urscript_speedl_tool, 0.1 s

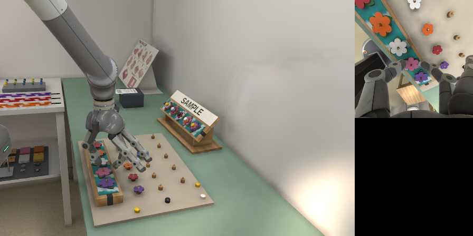R -184 503 845, 4 100 -1, 97 -4 -24, 36, tips 0 -32 176, 30 124 158, 0 28 178, -30 124 157. Base. Camera 585, 3 38 93, 100 -7 0

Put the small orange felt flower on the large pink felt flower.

speedl(in_tool([0.153, 0.052, 0.003, -0.01, -0.02, 0.63]), a=5)
rq_move(195)
set_thumb([0.000, -0.015, 0.005])
set_index([0.000, 0.025, -0.024])
set_middle([0.000, 0.041, 0.006])
set_ring([0.000, 0.030, -0.030])
set_base([0.000, 0.000, 0.00])
